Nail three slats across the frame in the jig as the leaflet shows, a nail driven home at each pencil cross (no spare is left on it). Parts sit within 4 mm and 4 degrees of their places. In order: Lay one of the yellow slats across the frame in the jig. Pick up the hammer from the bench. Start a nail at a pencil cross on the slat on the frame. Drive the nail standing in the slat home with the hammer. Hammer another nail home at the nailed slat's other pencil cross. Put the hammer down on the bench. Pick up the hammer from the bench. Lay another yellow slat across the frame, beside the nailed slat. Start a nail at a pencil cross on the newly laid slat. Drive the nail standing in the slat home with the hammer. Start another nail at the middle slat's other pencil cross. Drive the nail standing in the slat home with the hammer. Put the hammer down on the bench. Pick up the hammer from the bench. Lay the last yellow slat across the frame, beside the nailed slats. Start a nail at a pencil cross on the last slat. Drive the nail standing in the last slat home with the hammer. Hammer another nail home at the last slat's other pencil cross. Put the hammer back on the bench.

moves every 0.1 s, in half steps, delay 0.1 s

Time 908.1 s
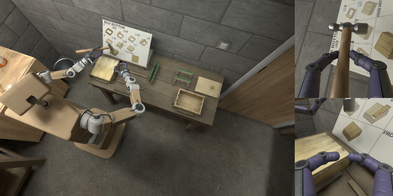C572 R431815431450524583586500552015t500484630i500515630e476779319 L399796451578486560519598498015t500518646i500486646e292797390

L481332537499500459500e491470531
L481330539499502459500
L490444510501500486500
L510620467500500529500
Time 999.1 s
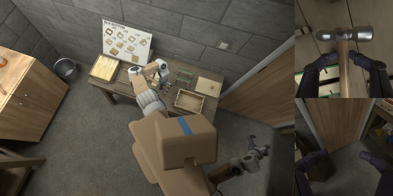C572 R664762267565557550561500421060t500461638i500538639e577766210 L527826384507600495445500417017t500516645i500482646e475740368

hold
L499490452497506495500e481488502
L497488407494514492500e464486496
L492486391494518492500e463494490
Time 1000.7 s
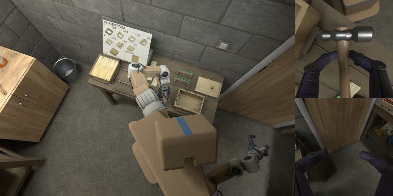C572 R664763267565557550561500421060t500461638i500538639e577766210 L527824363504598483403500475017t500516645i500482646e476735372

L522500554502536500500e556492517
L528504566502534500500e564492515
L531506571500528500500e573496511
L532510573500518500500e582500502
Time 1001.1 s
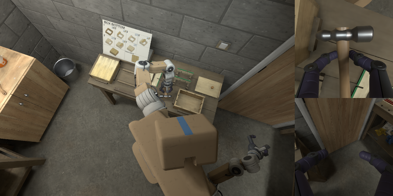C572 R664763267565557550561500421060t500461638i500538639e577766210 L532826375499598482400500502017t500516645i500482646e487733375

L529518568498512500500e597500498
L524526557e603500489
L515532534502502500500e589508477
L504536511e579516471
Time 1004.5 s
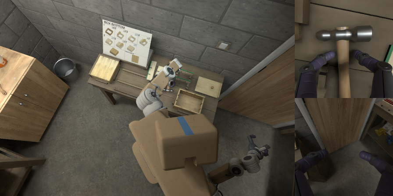C572 R664762267565557550561500421060t500461638i500538639e577766210 L539841392497598481401500513039t500528646i500473647e523737366

hold
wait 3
L496474491498500500500
L497448493
L498434500
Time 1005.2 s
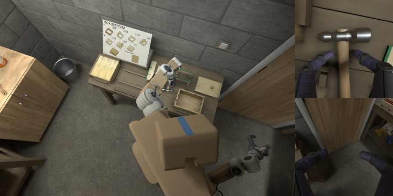C572 R664763267565557550561500421060t500461638i500538639e577766210 L539838392497598481401500512040t500528646i500472647e520736369

L497424497
L499416496500500500500
L499412494e461452528
L499416494e472452522
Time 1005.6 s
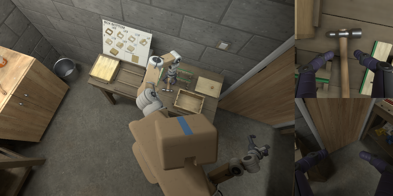C572 R664762267565557550561500421060t500461638i500538639e576766210 L539822392498598482401500513040t500528646i500472647e505727378

L497446495e489470512
hold
L499496496
hold
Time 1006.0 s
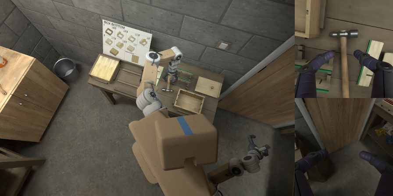C572 R664762267565557550561500421060t500461638i500538639e576766210 L539813392497598481401500512040t500528646i500472647e500720381

hold
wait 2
L499498494
hold
L499496496
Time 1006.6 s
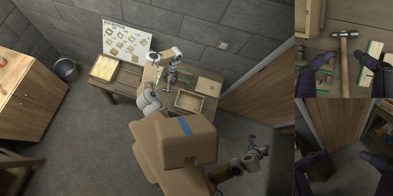C572 R664762267565557550561500421060t500461638i500538639e576766210 L539814392497598481401500513040t500528646i500472647e501720381

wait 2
L498454498t500512500i500489500e495470511
L498414498t500513500i500487500e485440519
L499396496e482434516
L497406495e489442512
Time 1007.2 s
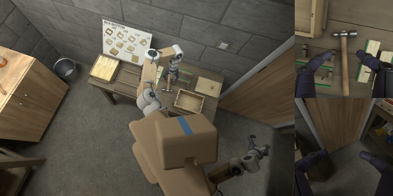C572 R664762268565557550561500421060t500461638i500538639e577766210 L539805392498598481401500513055t500537646i500465647e498714383

L497440495
hold
hold
hold
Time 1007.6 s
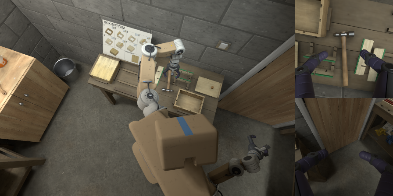C572 R664762267565557550561500421060t500461638i500538639e577766210 L539792392498598481401500513065t500541646i500459647e495706385

L501496496
L512498494502502498500
L540502487506506491500
L580508473508512483500
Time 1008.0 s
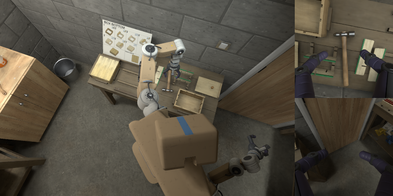C572 R664762267565557550561500421060t500461638i500538639e577766210 L540793392498598481401500513065t500541646i500459647e496706385

L624510452511518472500e547530492
L663506424511518461500e553548483
L692494394507514450500e561562475
L715470358502508439500e563572465
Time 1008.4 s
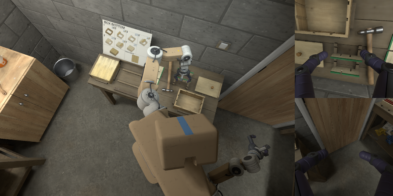C572 R664762267565557550561500421060t500461638i500538639e576766210 L566795382515598488405518525066t500541646i500459647e505712383

L720436329492496428500e562582453
L705396321477482423500e553592438
L679358336462464424500e546602422
L639334376446446430500e536606408
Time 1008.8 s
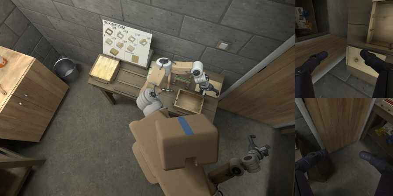C572 R664762267565557550561500421060t500461638i500538639e576766210 L614782348560579483424562520066t500541646i500459647e519729373

L592334437433432442500e520602396
L547354501422422455500e507596387
L502398556413416470500e494586382
L464452594407414483500e485574379
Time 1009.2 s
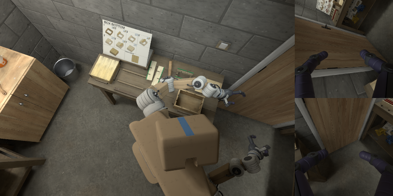C572 R664762267565557550561500421060t500461638i500538639e576766210 L637748333591540494461582457066t500541646i500459647e526750352

L435502606411418496500e481558385
L414542599415424503500e479544395
L408564577426434508500e476530415
L414568554440448511500e477516439
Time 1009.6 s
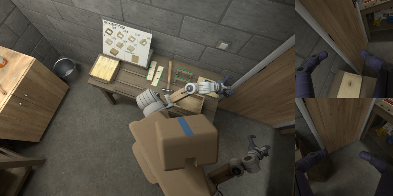C572 R664763267565557550561500421060t500461638i500538639e577766210 L626746354588542523508534406066t500541646i500459647e523763326

L426560536453460510500e480510461
L448540523470474507500e485506484
L473518510487488503500
hold
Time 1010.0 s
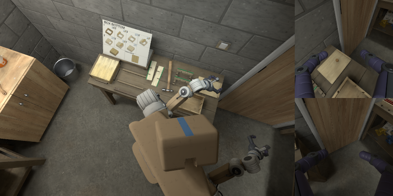C572 R664763267565557550561500421060t500461638i500538639e577766210 L611759362577556529535501406066t500541646i500459647e520765313

L496498501500498502500
hold
hold
B499502503
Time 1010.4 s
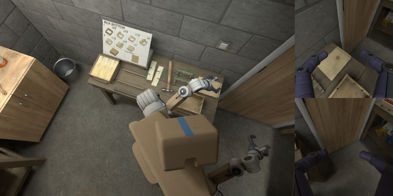C572 R664762267565557550561500421060t500461638i500538639e577766210 L610760363576558530537500407066t500541646i500459647e519765314

B496508512
B492515525
B488522537
B485529547
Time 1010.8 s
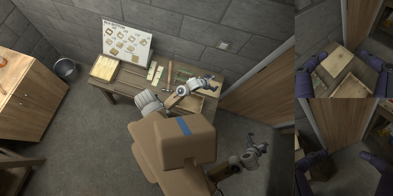C572 R661763274563557553564501423060t500461638i500538639e575766214 L603760367574558533540500409066t500541646i500459647e513765316

B481535557
B478539565
B476543572
B475544574
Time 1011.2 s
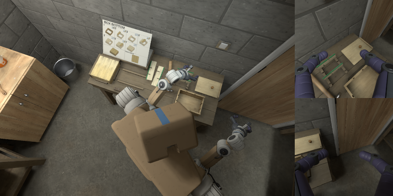C572 R636763310551557564578500437060t500461638i500538639e562766236 L561760390567558547557500418066t500541646i500459647e479765322

B474545576
B473546578
B474544574
B475543571
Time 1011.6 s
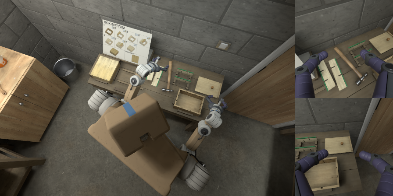C572 R604762340538557573589500454060t500461638i500538639e549766251 L515760404556558559572500431066t500541646i500459647e453765321

B479538562
B482534556
B485528546
B489520533
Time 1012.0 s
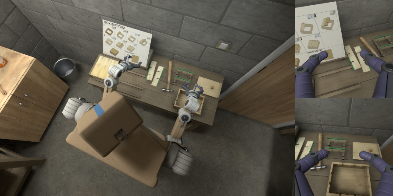C572 R568762363523557579596500472060t500461638i500538639e531766265 L467760408544558569584500446066t500541646i500459647e423765315

B493513521
B497506510
hold
hold
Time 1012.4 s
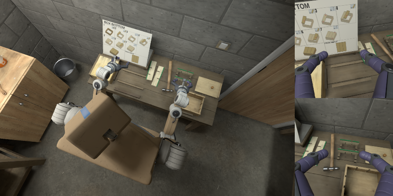C572 R553762369517557580598500479060t500461638i500538639e523766269 L450760407539558572588500453066t500541646i500459647e412765312

hold
hold
hold
R498502498 L498502498
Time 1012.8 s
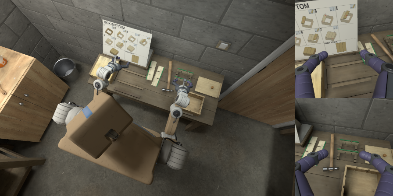C572 R554763369517557580598500479060t500461638i500538639e524766269 L451760407539558572588500453066t500541646i500459647e413765312

R500514498e499514504 L500514498e499514504
R500526498e503530505 L500526498e501530504
R500536498e503540505 L498536498e501540504
R498542498e495540503 L500542498e498542502
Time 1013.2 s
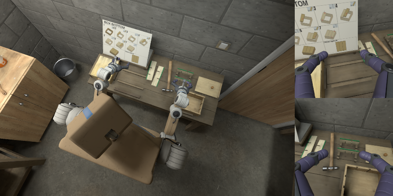C572 R554766369517557580598500479060t500461638i500538639e524769269 L451764407539558572588500453066t500541646i500459647e412769311

R498550498e490542500 L498550498e497544497
R498544498e496542501 L498544498e498542500
R498538498e502540502 L498538498e500540502
R500538498e499540504 L500538498e500540502
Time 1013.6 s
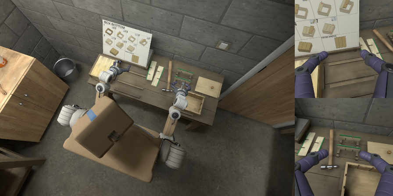C572 R554777369517557580598500479060t500461638i500538639e522778268 L451774407539558572588500453066t500541646i500459647e412778311

R500540498e499540504 L498540498e500542502
R498538498e500540502 L498538498e500540502
R498536498e502540502 L498536498e501540504
R500536498e501540504 L500536498e501540504
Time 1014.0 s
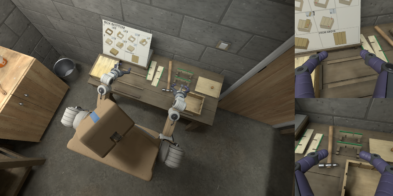C572 R554786369517557580598500479060t500461638i500538639e522787268 L451784407539558572588500453066t500541646i500459647e412787311

R500538498e501542504 L500538498e501540504
R498540498e500542502 L498540498e502542502
R498538498e500542502 L498538498e502542502
R498538498e502542502 L500538498e502542502
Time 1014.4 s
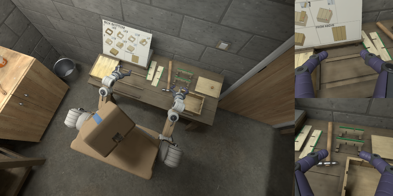C572 R554796369517557580598500479060t500461638i500538639e522799268 L451794407539558572588500453066t500541646i500459647e412798311

R500538498e502540502 L500538498e501540504
R500538498e502540502 L498538498e499540504
R498530498e507540506 L498530498e503538505
R498520498e513536507 L500520498e508534508
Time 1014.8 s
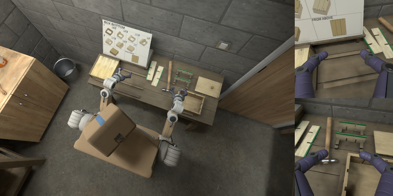C572 R554804369517557580598500479060t500461638i500538639e523805268 L451802407539558572588500453066t500541646i500459647e412805311

Re509518506 L500506498e505516507
hold
hold
hold
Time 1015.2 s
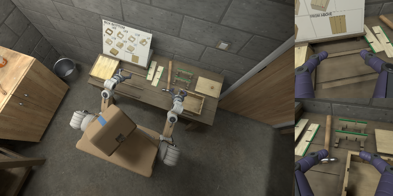C572 R554806369517557580598500479060t500461638i500538639e525810269 L451804407539558572588500453066t500541646i500459647e413810312

hold
L537510500496496501500
L572526500489494504500
L578542499484492507500
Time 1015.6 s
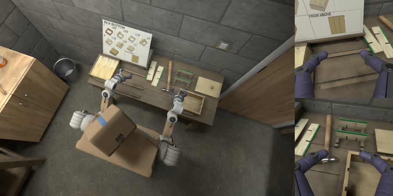C572 R554807369517557580598500479060t500461638i500538639e524810269 L455805407538558572589499454066t500541646i500459647e407810316

L582538498484490507500
L585536497486490507500
L587534497487490505500
L584534499485490505500
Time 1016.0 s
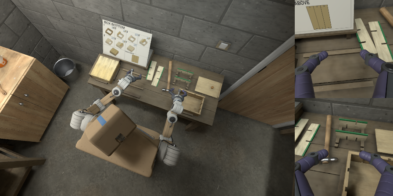C572 R554807369517557580598500479060t500461638i500538639e525810269 L472814408529568567592500461066t500541646i500459647e402801335

L584534499485492505500
L584534499487492505500
L582534498487492505500
L550520497491494502500
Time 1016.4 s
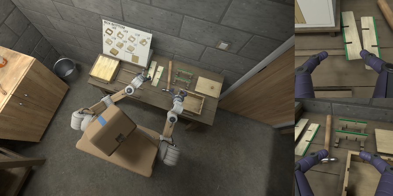C572 R554807369517557580598500479060t500461638i500538639e525810269 L490823409521576561595500468066t500541646i500459647e421793339

L520506494
hold
hold
hold
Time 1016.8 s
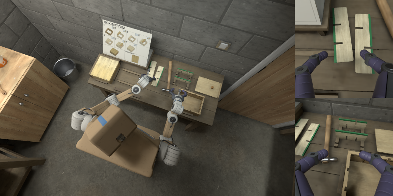C572 R554807369517557580598500479060t500461638i500538639e524810269 L497826408518579559596500471066t500541646i500459647e429789338

hold
hold
L494498501
hold
hold
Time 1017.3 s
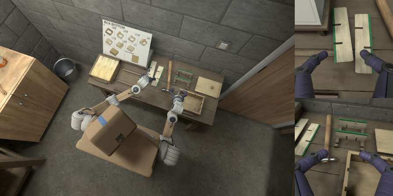C572 R554807369517557580598500479060t500461638i500538639e524810269 L496826408518579559596500470066t500541646i500459647e429789338

hold
Le496496509
Le490494516
Le490492516
